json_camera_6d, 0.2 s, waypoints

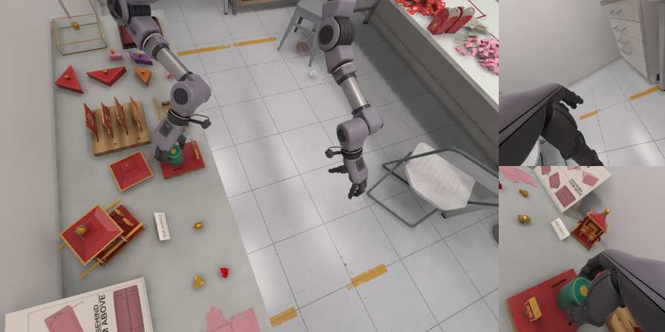R -257 -44 769, -15 39 91, -63 67 -39, 48, tips 15 14 124, 23 76 125, 5 77 125, -12 42 58, -28 39 53. L 348 63 849, -10 42 90, -58 -76 29, 96, tips 15 12 123, 26 -105 124, 5 -106 125, -16 -106 122, -40 -102 103. Base. Camera 1570, 10 -42 -90
{"right": {"position": [-0.257, -0.044, 0.769], "rotation": [0.760, 0.634, -0.144, -0.632, 0.670, -0.388], "gripper": 0.048, "thumb": [0.015, 0.014, 0.124], "index": [0.023, 0.076, 0.125], "middle": [0.005, 0.077, 0.125], "ring": [-0.012, 0.042, 0.058], "little": [-0.028, 0.039, 0.053]}, "left": {"position": [0.348, 0.063, 0.849], "rotation": [-0.811, 0.489, -0.321, -0.576, -0.764, 0.292], "gripper": 0.096, "thumb": [0.015, 0.012, 0.123], "index": [0.026, -0.105, 0.124], "middle": [0.005, -0.106, 0.125], "ring": [-0.016, -0.106, 0.122], "little": [-0.040, -0.102, 0.103]}, "base": [0.000, 0.000, 0.000]}

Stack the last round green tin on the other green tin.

{"right": {"position": [-0.257, -0.044, 0.769], "rotation": [0.760, 0.634, -0.143, -0.632, 0.671, -0.388], "gripper": 0.032, "thumb": [0.016, 0.023, 0.124], "index": [0.023, 0.073, 0.125], "middle": [0.005, 0.074, 0.125], "ring": [-0.012, 0.041, 0.059], "little": [-0.027, 0.039, 0.055]}, "left": {"position": [0.347, 0.063, 0.849], "rotation": [-0.811, 0.488, -0.321, -0.575, -0.764, 0.292], "gripper": 0.096, "thumb": [0.015, 0.012, 0.123], "index": [0.026, -0.105, 0.124], "middle": [0.005, -0.106, 0.125], "ring": [-0.016, -0.106, 0.122], "little": [-0.040, -0.102, 0.103]}, "base": [0.000, 0.000, 0.000]}
